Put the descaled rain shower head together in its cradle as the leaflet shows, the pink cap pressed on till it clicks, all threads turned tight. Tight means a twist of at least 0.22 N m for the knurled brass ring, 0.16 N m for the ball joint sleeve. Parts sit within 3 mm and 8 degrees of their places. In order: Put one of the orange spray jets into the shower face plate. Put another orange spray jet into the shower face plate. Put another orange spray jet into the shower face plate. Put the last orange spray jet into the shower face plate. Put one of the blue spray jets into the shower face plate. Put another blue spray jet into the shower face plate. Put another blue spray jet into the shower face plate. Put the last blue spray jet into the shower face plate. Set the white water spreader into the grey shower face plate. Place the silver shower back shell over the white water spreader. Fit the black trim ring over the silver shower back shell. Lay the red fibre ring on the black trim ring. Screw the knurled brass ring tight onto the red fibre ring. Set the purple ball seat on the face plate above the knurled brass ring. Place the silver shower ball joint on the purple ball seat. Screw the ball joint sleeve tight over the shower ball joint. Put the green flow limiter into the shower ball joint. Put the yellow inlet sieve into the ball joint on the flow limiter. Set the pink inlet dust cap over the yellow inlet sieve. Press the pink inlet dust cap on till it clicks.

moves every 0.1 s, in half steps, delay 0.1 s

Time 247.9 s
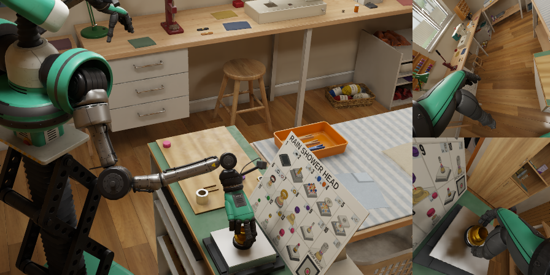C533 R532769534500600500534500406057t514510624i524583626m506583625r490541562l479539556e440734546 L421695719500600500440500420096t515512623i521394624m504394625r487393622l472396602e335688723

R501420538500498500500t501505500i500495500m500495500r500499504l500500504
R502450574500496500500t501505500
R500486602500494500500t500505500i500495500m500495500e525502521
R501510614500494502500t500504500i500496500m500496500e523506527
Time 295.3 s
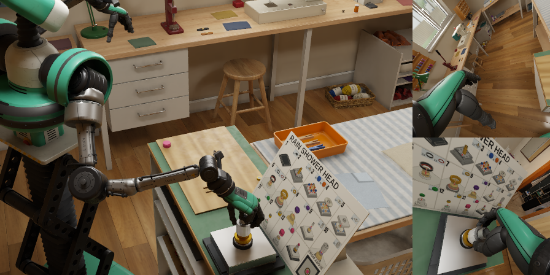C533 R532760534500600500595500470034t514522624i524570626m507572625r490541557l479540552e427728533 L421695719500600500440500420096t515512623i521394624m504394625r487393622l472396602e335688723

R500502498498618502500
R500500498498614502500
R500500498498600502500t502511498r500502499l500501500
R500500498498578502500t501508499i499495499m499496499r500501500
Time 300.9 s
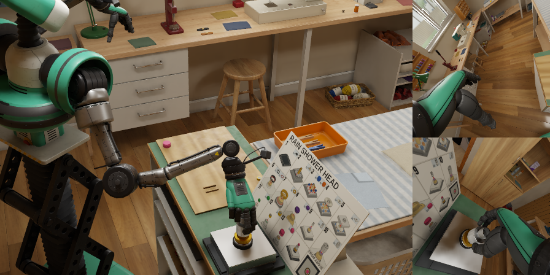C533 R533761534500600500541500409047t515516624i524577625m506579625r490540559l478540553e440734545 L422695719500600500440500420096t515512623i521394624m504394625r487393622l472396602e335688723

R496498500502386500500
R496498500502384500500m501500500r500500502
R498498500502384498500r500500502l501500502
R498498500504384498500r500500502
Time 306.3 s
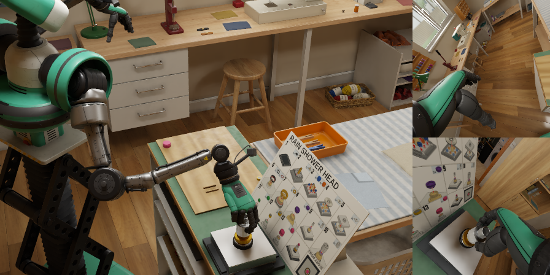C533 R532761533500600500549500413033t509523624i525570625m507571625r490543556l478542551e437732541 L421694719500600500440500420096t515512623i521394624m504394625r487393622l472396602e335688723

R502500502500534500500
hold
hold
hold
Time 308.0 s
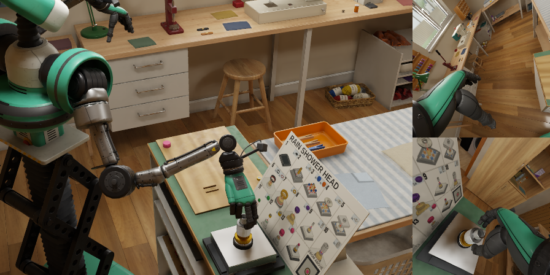C533 R533753534500600500536500407050t515514624i524579625m506579626r490540564l479539557e443730542 L421695719500600500440500420096t515512623i521394624m504394625r487393622l472396602e335688723

R500462500r500500502l500500502
R500480500
hold
hold
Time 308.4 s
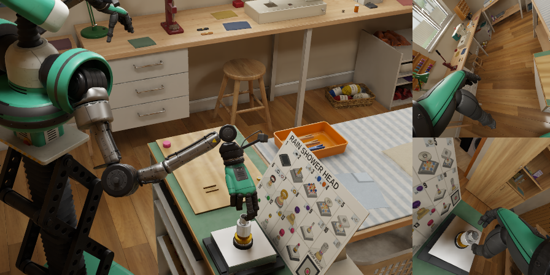C533 R533747534500600500536500407049t515515624i524579625m506579626r490540566l478539559e445729541 L421694719500600500440500420096t515512623i521394624m504394625r487393622l472396602e335688723

hold
Rt500499500i500501500m500499499
Rt500494501i498508501m499489495
Rt500484501i495515501m499474480
Rt500478499i495521499m499469462
Rt500481498i494518497m500479459
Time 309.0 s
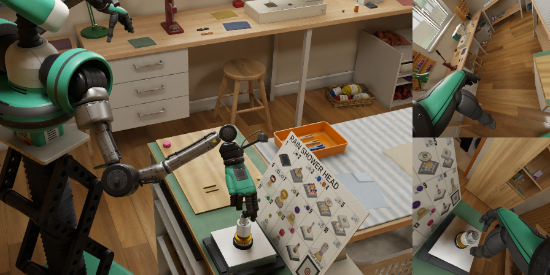C533 R533748534500600500536500407059t515500625i520595626m505552603r490540566l478539559e445729541 L421695719500600500440500420096t515512623i521394624m504394625r487393622l472396602e335688723

Rt500488498
Rm501497492
Rm501499496
hold
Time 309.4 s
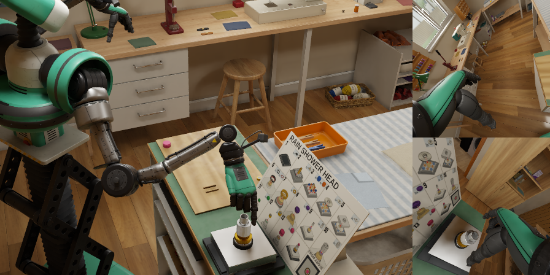C533 R533748534500600500536500407071t515488623i516605624m506543577r490540566l478539559e445729541 L421695719500600500440500420096t515512623i521394624m504394625r487393622l472396602e335688723

R498500504498496502500t500505502i499489502
R498500512498490504500t500510502i499483500
R499500526496484506500t500512501i500484496
R499500540496474508500t500511500i500488488
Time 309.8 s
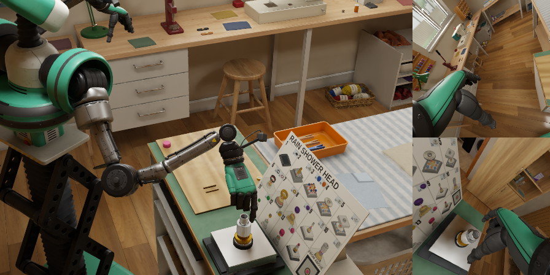C533 R532748536498600499541500409054t515497626i515588623m507543575r490540566l478539559e445729541 L421694719500600500440500420096t515512623i521394624m504394625r487393622l472396602e335688723

R497502550494468512500i501489484
R497502554492464512500t500504496i501490488
R495502556492462512500t500507492i501490495
R495502556492460512500t501512483i501491499
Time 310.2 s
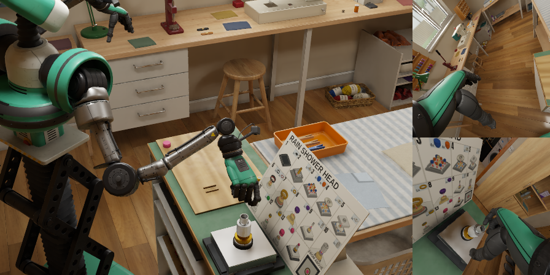C533 R532748546491599492562500421037t515507621i516574608m507543575r490540566l478539559e445727540 L421695719500600500440500420096t515512623i521394624m504394625r487393622l472396602e335688723

R495502556490462512500t501511485i501495500e508486490
R495504556490462510500t501509491i501498500e510484490
R495504558488462508500t501509497i500499500
R493504558488462508500t500501499i500498499m500500499
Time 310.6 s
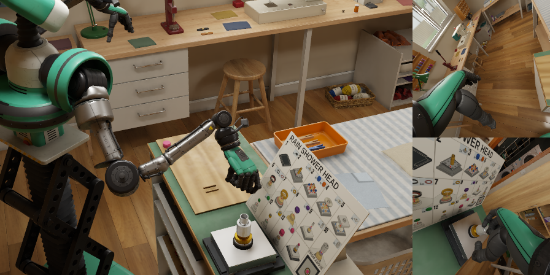C533 R531749558487597482581500441020t517521607i517568608m507543575r490540566l478539559e447725538 L421694719500600500440500420096t515512623i521394624m504394625r487393622l472396602e335688723

R493502556488462508500t500504498i501493497m500500498r500500498l501501499
R493502556488462508500t500501500i500501500m500501500r499500500l501500500
R495502556488464506500t500503500i499502501m500500501r500500501
R497504556488464504500t500503500i500499500m499500500r500500501
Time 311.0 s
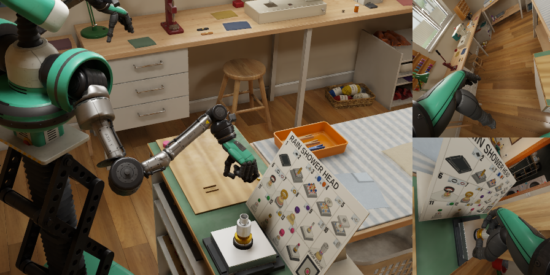C533 R530749569488594469593500464017t517524606i517567607m507544574r490540566l479539559e450722537 L421695719500600500440500420096t515512623i521394624m504394625r487393622l472396602e335688723

R501508556488462504500t500507498i501493497m500500497r500500497l500501498
R503510556486462502500t501501500i500501500m500501500r500501500l500500501e524478497
R507512556486462502500i499504502m500500501r500500501l500500501e528476499
R511516554486462500500m500500502e528476503
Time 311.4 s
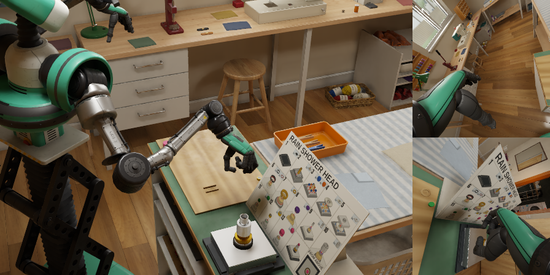C533 R531751580495590458599500489013t517527606i517566607m506544574r490540566l479539559e455718537 L421695719500600500440500420096t515512623i521394624m504394625r487393622l472396602e335688723

R517518552486462500500t500499501
R523520551486462498500
R525524551486462498500
R529526549488462498500
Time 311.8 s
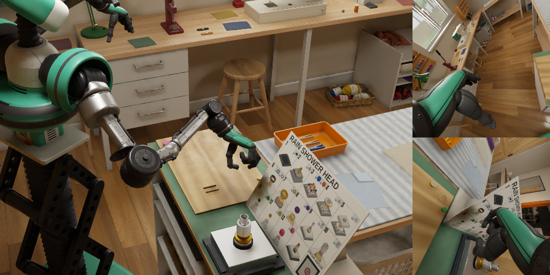C533 R536755590508585448599500516015t517526607i517568608m506544574r490540566l479539560e461714539 L421695719500600500440500420096t515512623i521394624m504394625r487393622l472396602e335688723

R531530549488462496500
R533532549488462494500
R529548545488466494500e524492519
R525574537492470494500
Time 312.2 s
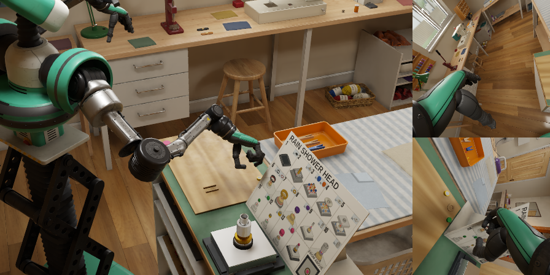C533 R543762599524580444592500540015t517526607i517568608m506544574r490540566l479539560e467711543 L421694719500600500440500420096t515512623i521394624m504394625r487393622l472396602e335688723

R517598528496478496500
R508608514498488498500
R502598506
R498574500
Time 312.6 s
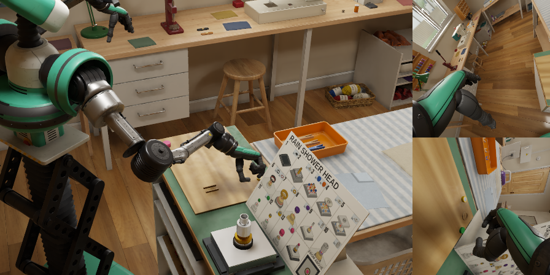C533 R546782603530577444587501549015t517526607i517568608m506544574r490540566l479539560e466719549 L421694719500600500440500420096t515512623i521394624m504394625r487393622l472396602e335688723

R498546500
R498522500
hold
hold
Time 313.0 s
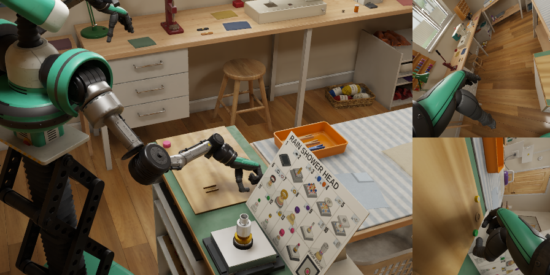C533 R545788603531578445587500549015t517526607i517568608m506544574r490540566l479539560e464722551 L421694719500600500440500420096t515512623i521394624m504394625r487393622l472396602e335688723

hold
R502508496
R504518490
R504522490
R504518492t500503500i500497500
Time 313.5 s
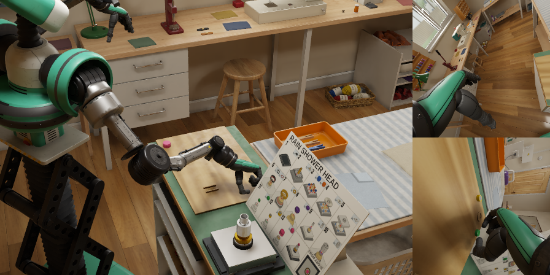C533 R546791602531578445587500549015t517526607i517568608m506544574r490540566l479539560e464723551 L421695719500600500440500420096t515512623i521394624m504394625r487393622l472396602e335688723

R502510498t500505500i501495500
Ri501495500
Ri501495500
Rt500502500i500495500
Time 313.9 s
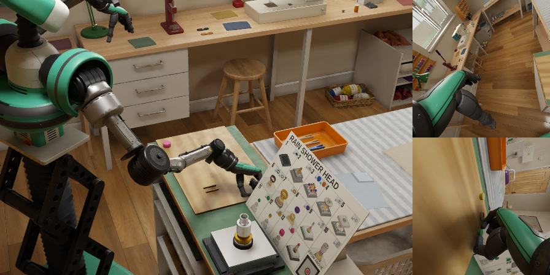C533 R546792602531578445587500549007t518531607i518562608m506544574r490540566l479539560e463723551 L421695719500600500440500420096t515512623i521394624m504394625r487393622l472396602e335688723

Ri500495500
Ri500499500
Rt500501498i500498498m500500499r500500499l500500499
Rt501502498i501497498m500500497r500500497l501500497
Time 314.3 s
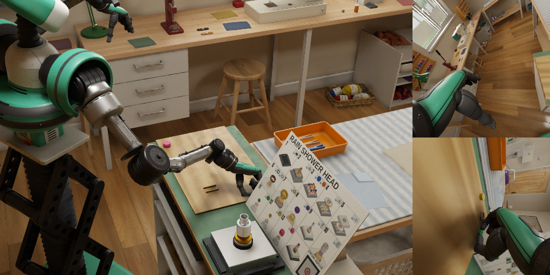C533 R546792602531578445587500549006t517531607i518560608m506544574r490540566l479539559e463723551 L421695719500600500440500420096t515512623i521394624m504394625r487393622l472396602e335688723

Rt501503498i501495498
R500496500t500503499m500500497r500500497l501500497
R498490502m500500497r500500497
R498482504m500500497r500500497l500500498
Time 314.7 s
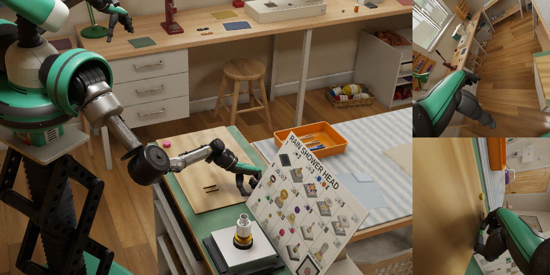C533 R546791602531578445587500549005t518532607i518560608m506544570r490540562l479539556e464723551 L421695719500600500440500420096t515512623i521394624m504394625r487393622l472396602e335688723

R498476504
R500462502m500500497r500501498l500501498
R502440500e516466480
R500416500
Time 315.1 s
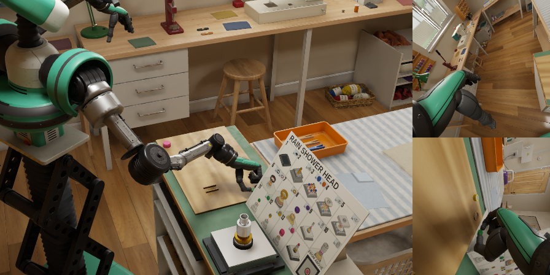C533 R546784602531578445587500549005t518532607i518560608m506544566r490541559l479540553e465719549 L421695719500600500440500420096t515512623i521394624m504394625r487393622l472396602e335688723

R502394498m500501499r500501499l500501499
R500386498
R500380498
R498382492
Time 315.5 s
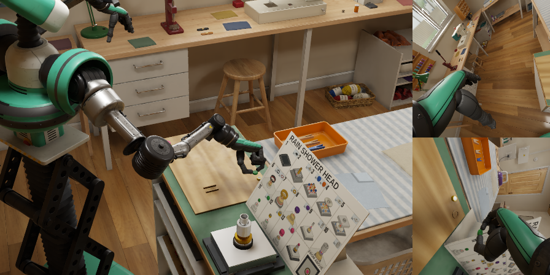C533 R546762602531578445587500549006t518532607i518560608m506545565r490541559l478541553e469708543 L421695719500600500440500420096t515512623i521394624m504394625r487393622l472396602e335688723

R498384480
R493400458500500502500
R488422426
R484446400
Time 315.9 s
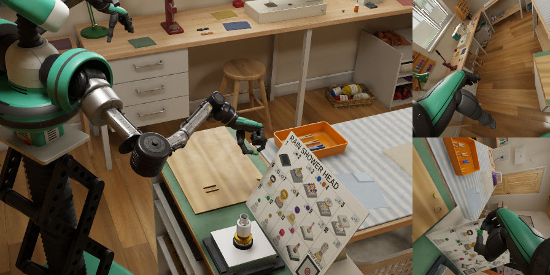C533 R545742594531578446587500550006t518532607i518560608m506545565r490541559l478541553e463706536 L421695719500600500440500420096t515512623i521394624m504394625r487393622l472396602e335688723

R481464386
R481474382
R481478380e409520460
R481488382e411512466
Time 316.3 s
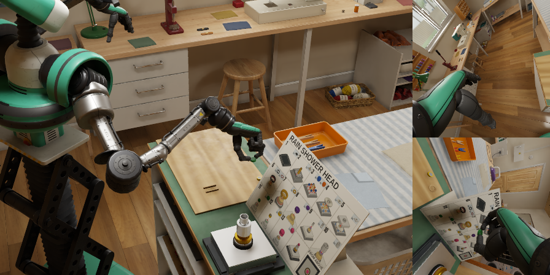C533 R540735571531578446587500549006t518532607i518560608m506545565r490541559l478541553e445713527 L421694719500600500440500420096t515512623i521394624m504394625r487393622l472396602e335688723

R481502384e413512474
R481524388500500500500e414532494
R481544394e418534502
R484556400e426526504
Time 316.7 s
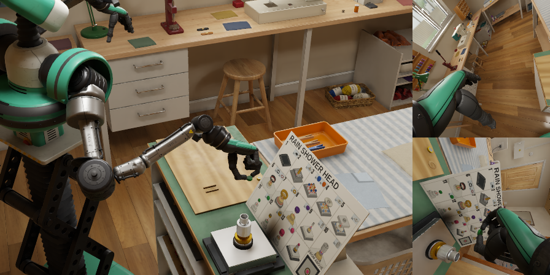C533 R536739548531578445587500549006t518532607i518560608m506545565r490541559l478541553e428718525 L421695719500600500440500420096t515512623i521394624m504394625r487393622l472396602e335688723

R486562408e436530514
R488560428500502500500e452528517
R491550458e470520515
R496532482
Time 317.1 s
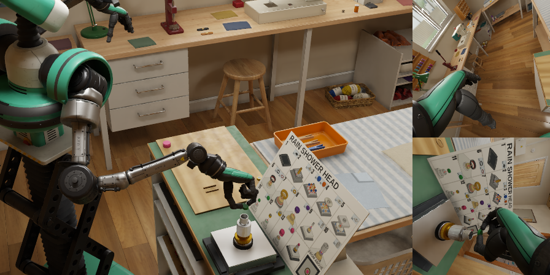C533 R534750533530578445587500549006t518532607i518560608m506545565r490541559l478541553e418723528 L421694719500600500440500420096t515512623i521394624m504394625r487393622l472396602e335688723

R498516496
hold
R500500500
hold
R500500500
R500502500
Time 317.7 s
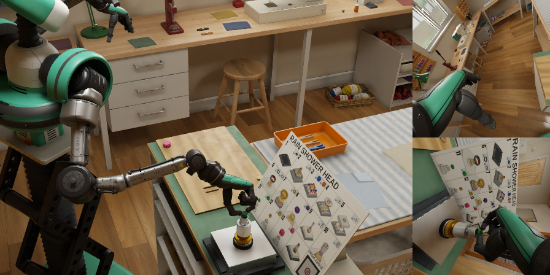C533 R533753533530578445587500549006t518532607i518560608m506545565r490541559l478541553e417723528 L421695719500600500440500420096t515512623i521394624m504394625r487393622l472396602e335688723

R498506500
R498508500
R498510500
R500506500
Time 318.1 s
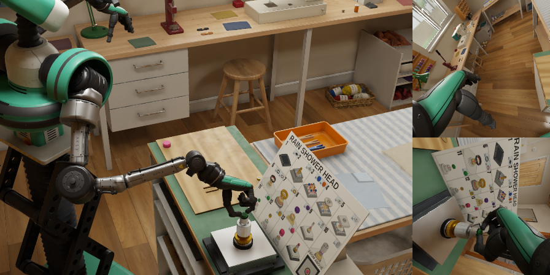C533 R533754533530578445587500549006t518532607i518560608m506545565r490541559l478541553e417723528 L421695719500600500440500420096t515512623i521394624m504394625r487393622l472396602e335688723

hold
hold
hold
Rt500501499i501497499
R500502498500498500500t501500500i500499500
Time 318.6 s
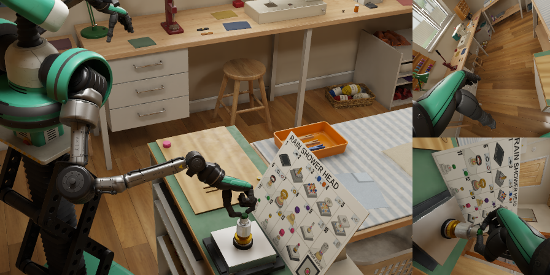C533 R533754533531578445587500549006t518532607i518560608m506545565r490541559l478541553e417723528 L421695719500600500440500420096t515512623i521394624m504394625r487393622l472396602e335688723

Rt500499500i500501500
Rt500498500i500502500
R500502500t500497500i500503500
Rt500496500i499504500
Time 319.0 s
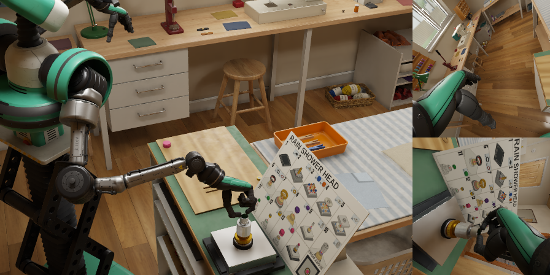C533 R533754533531578445587500549008t518530607i518561608m506545565r490541559l478541553e417723528 L421695719500600500440500420096t515512623i521394624m504394625r487393622l472396602e335688723

R500496500i499505500
R500492502t500499500
R498480510502500500500i500503500m500500501r500500501l500500501
R495476524504500502500t500498500i500503500m500499504r500499504l501498502
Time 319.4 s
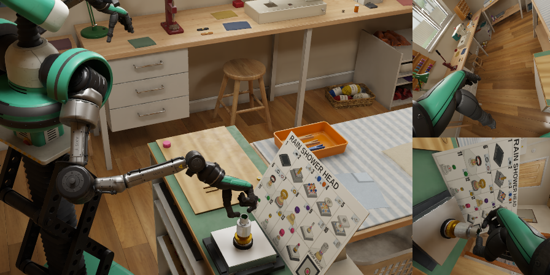C533 R533753533531578446587500549013t518527607i517566608m506545566r490541559l478541553e417723528 L421694719500600500440500420096t515512623i521394624m504394625r487393622l472396602e335688723

R487490552510500506500t499498500m500500505r500499504l501498503
R482510582514500510500m500500506r500499504l500498503
R478524603518500512500m500500504l500499503
R479526609520498512500m500499503r500500502
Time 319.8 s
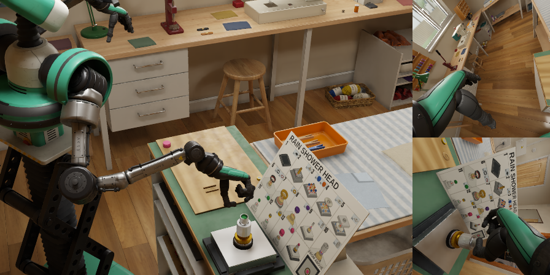C533 R530754548527584453587500549016t517525607i517568608m506544572r490540564l479538557e419726530 L421694719500600500440500420096t515512623i521394624m504394625r487393622l472396602e335688723

R477526609520498512500r500500502l501500502
R477526607520498514500
R479526607520500514500
R483528608520498514500l500501501
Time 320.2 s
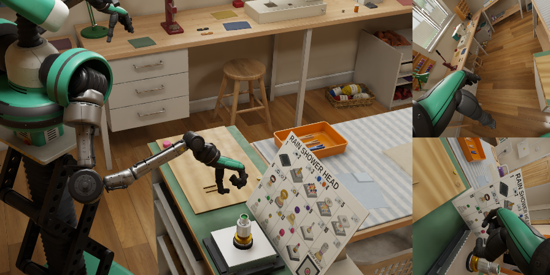C533 R525759570520592466586500550015t517525607i517568608m506543574r491540566l479538559e423731536 L421694719500600500440500420096t515512623i521394624m504394625r487393622l472396602e335688723

R493532608520498512500
R507536608520498512500
R522538603520500512500
R536542599520500512500
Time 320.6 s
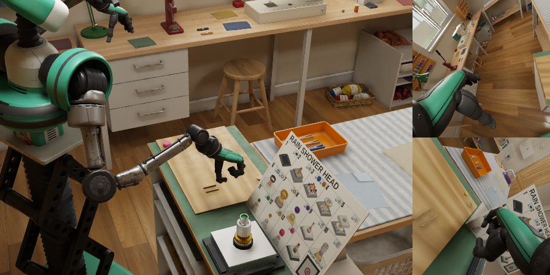C533 R526767592512597479586500551015t517525607i517568608m506543574r491540566l479539559e431736545 L421694719500600500440500420096t515512623i521394624m504394625r487393622l472396602e335688723

R550544591518500512500
R560546585516498510500
R570546578516498508500
R574548574516500508500
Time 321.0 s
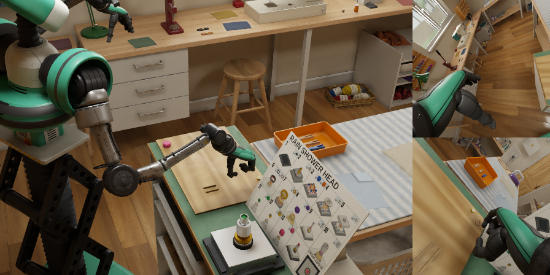C533 R538776610505599490586501552015t517525607i517568608m506543574r491540566l479539559e445739557 L421694719500600500440500420096t515512623i521394624m504394625r487393622l472396602e335688723

R574546570514500508500
R568544562512500506500
R549542543510500504500
R527536523
